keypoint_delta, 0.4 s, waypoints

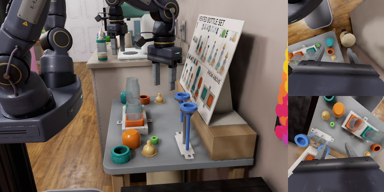R 56 245 740, -1 100 0, -62 0 79, 59. L -124 201 1115, 0 100 0, 34 0 94, 75. Base. Camera 432, -1 36 93, 100 3 0

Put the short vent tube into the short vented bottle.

R556501475513501514488501488 L500500500 B500500500
